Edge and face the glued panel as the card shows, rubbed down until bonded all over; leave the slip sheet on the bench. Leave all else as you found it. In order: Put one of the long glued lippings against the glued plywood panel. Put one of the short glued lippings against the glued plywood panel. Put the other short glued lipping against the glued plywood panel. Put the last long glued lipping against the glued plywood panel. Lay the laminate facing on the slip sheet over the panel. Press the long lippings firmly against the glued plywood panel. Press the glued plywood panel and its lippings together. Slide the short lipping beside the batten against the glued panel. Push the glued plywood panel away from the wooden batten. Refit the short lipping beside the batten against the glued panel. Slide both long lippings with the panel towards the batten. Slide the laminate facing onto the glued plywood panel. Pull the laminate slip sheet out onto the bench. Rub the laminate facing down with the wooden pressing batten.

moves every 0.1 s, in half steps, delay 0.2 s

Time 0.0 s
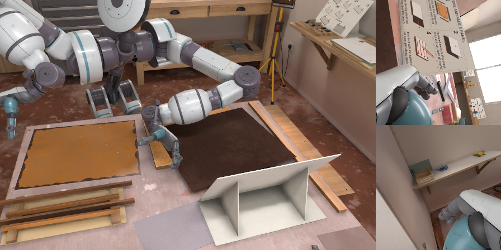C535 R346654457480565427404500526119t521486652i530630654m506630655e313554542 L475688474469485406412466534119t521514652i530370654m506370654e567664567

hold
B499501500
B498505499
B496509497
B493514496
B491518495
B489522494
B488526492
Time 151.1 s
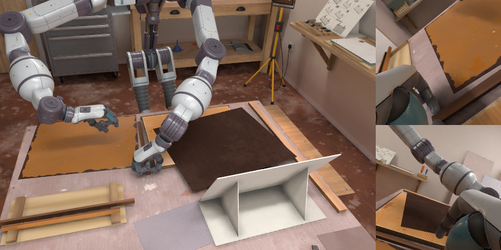C535 R422697526544586527588453506016t521532653i523583655m508554593e317616588 L462728487504600494597497522003t524461633i527429636m509446580e527643592

L497498499502500499500
L495496498
L495494498501502497500
L492492498
L490492498499500498500
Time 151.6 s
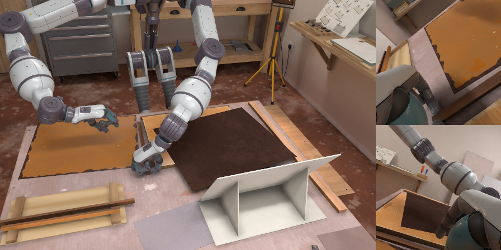C535 R422697526544586527588453506016t521532653i523583655m508554593e317616588 L461728487505600495598496522004t524462633i527430636m509444579e526642592

L490490498
L489490497499500498500
hold
L490492498500500500500t501481490m500500499
hold
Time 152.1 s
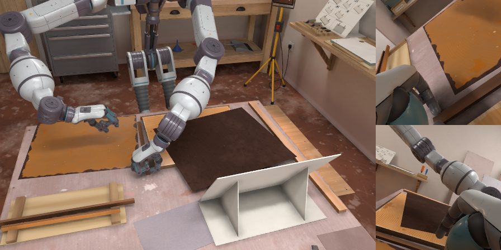C535 R422697526544586527588453506016t521532653i523583655m508554593e317616588 L461728487507600494597494522005t525463635i527432635m509444579e525641591

hold
L488490499
L486490499499500498500
L485488497501500497500
L483488498
L480488497499500498500
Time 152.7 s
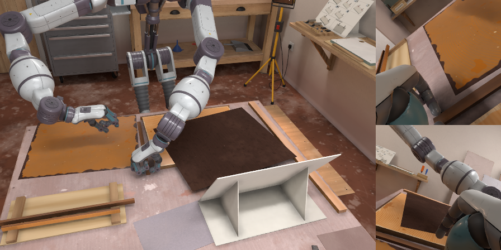C535 R422697526544586527588453506016t521532653i523583655m508554593e317616588 L461727487508600495597493522005t525464635i528433635m509444578e524641591

L480488497499502498500i503512492
L481488499499502498500
L483488498
hold
Li502510493
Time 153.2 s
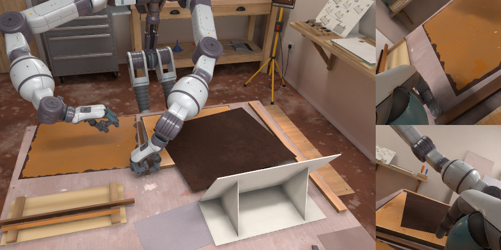C535 R422697526544586527588453506016t521532653i523583655m508554593e317616588 L460727487510599495597492522005t525465636i528434635m509444578e523640590

hold
L478488498500500500500
L476486497501500497500t500478487
L473484496t501479488i503511492
L473484496501502497500t501478488
L473486496499502498500i500501500
L474486498
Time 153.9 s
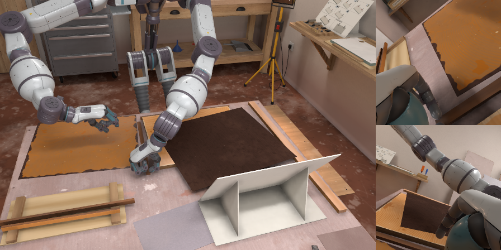C535 R423697526544586527588453506016t521532653i523583655m508554593e317616588 L460727486512599496597490522001t526466637i530445627m509444578e521639590

hold
hold
L497500499500500500500
hold
Lt500474487i501506498
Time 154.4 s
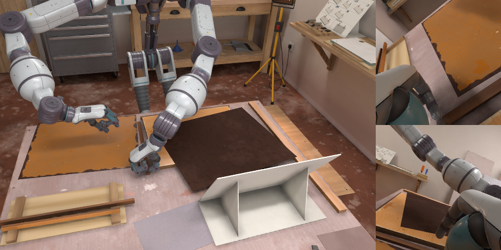C535 R422697526544586527588453506016t521532653i523583655m508554593e317616588 L460726486512599496597489522001t527466637i530444628m509444578e522639590

Lt500475489i501508498
Li501508497
L497502499500500500500t500476488
L499502498t501475487i502508495
Lt501476487i502509494
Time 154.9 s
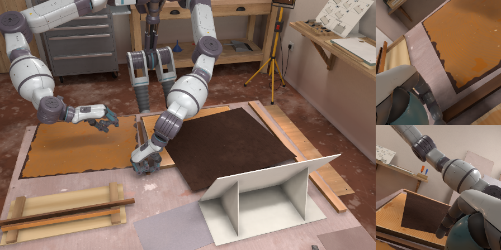C535 R422697527544586527588453506016t521532653i523583655m508554593e317616588 L462727487512599496597489523000t526460636i530444631m509444578e523640590

hold
Lt500478487
L499502498i502509493
hold
Lt501479488
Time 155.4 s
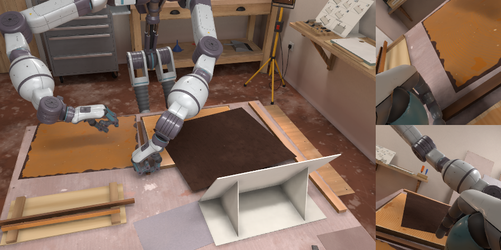C535 R422697527544586527588453506016t521532653i523583655m508554593e317616588 L463727487512599496597489523000t526458635i529442632m509444578e523640590

L497500499t501480488i502509493
L500500500
hold
Lt501481489i503509494
Lt501482489
Li503508494
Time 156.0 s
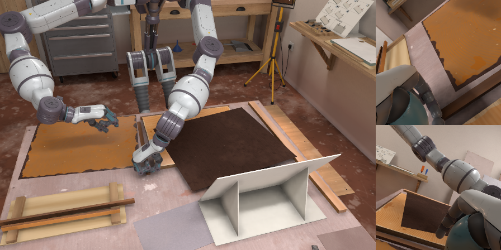C535 R422697526544586527588453506016t521532653i523583655m508554593e317616588 L463727487512599496597489523000t526457635i529441631m509444578e524640590

R497504495499500503500 Lt500485490i502505495m500500501
R492508484497500506500 Lt499495494i500493500m500499504
R481518469493502513500 Lt498507499i498481503m500501511
R470530452490504519500 Lt498513501i497477505m500501508
R463540438488504524500 Li497478505m500500508
R458544430486504528500 Lt500506500m500500506
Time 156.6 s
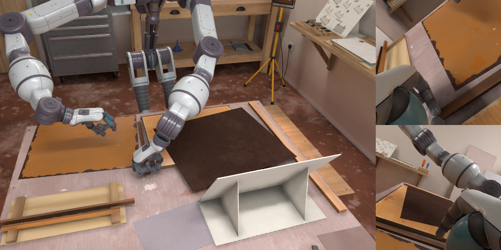C535 R418701520537590522592461507016t521532653i523583655m508554593e318617586 L463727487512599496597489523006t524462633i528425633m509445587e524640590

R458544430484504529500 L495500498t500500499i499498501
R460542433484504529500 L486496499499500503500t500498499i500502500
R467536447485504524500e515500481 L482492500498502505500i500503500
R476522463489504517500 L490494503498502505500i500502500
R487512480494502510500 L499496503498500508500t500499500i500502500
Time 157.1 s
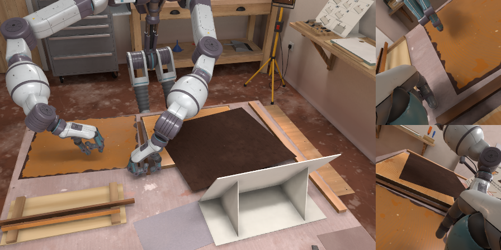C535 R406713501515599509599485507016t521532653i523583655m508554593e324620580 L460726486510599495597491522015t524467633i526416635m509445593e523640590

R495504491 L503496501498500508500
L504500503498500505500
R500500500498500501500 L501502502500500504500t500499500i500501500
L499504503
L499502503
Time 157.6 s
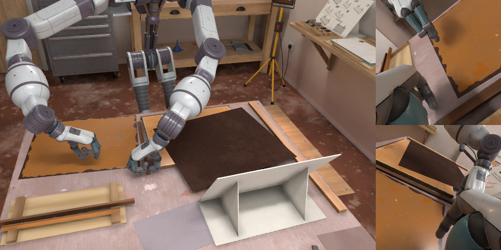C535 R405715498510599506599489506016t521532653i523583655m508554593e325620579 L460726487505600494597497522013t524465633i526418635m509445593e526642592

L501502502
L501504502
L501504502
L501504502
L500504500
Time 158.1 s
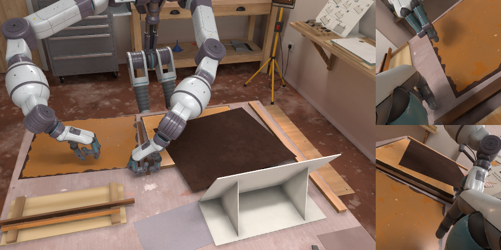C535 R404715499510599506599490506016t521532653i523583655m508554593e324620580 L460727488504600494598497522012t524464633i526419635m509445593e527643592

L500506500
Lt501501501
hold
L500506500
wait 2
Rt505503500i499505501m500500501 Lt501501502
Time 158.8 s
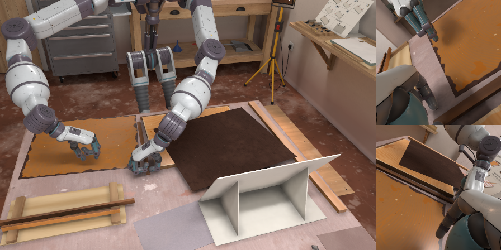C535 R404715499510599506599490506016t521532653i523583655m508554593e324620580 L460727488504600494598497522012t524464632i526419635m509445593e526643592

Rt534517497i499527500m499503521
Rt558540482i501561489m497534554
Rt558561462i508578472m495597553
Rt528571448i513564467m497622517
Rt497559452i511533476m501600477 Lt501502502
Rt483537471i508512489
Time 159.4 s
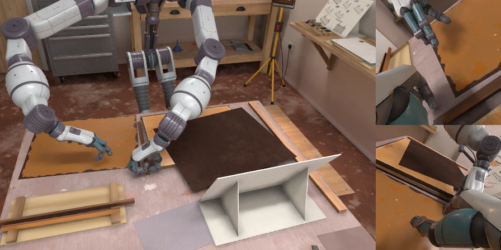C535 R405715499510599506599490506040t591592619i529664633m504642655e324620580 L460727488504600494598497522012t524464633i526419635m509445593e526643592

Rt486515489i504505495m502516485 Lt501502503
Rt492504499
R504504500t496501501 Lt500498501i500504500
R509508500t492503501i500501499 Lt500496500i500505500
R516518500t493503500 Li501505500
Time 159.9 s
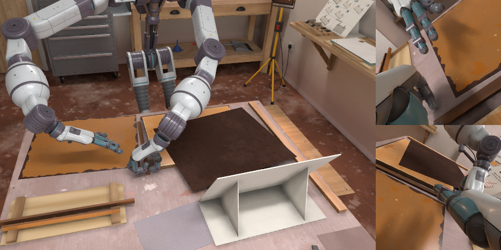C535 R405715499510599506599490506037t576626592i537678620m506690625e325620579 L460727488504600494598497522011t524464633i526420635m509445593e526643592

R523530501 Li501505500
R531538504t498501500 Li500505500
R536540504t502499500i501501498 Lt500499501i500505500
R536540504 Lt500498501i500505500
R535540502t498500500i500499501 Lt500497501i501505500
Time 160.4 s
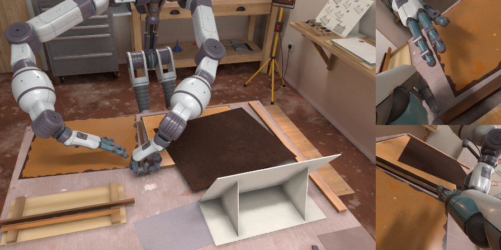C535 R413724500510599506599490506035t572628592i538678620m506690625e329625577 L460727488504600494598497522003t524461632i527428636m509445593e526643592

R530538502t499500500i500502498 Lt500496501i500505500
R528532501t501500500i500502498 Lt500496501i500504500
R523526501 Lt500496501i500503500
R518522500i500502497 Lt500497501i500501500
R512518501 Lt500496501
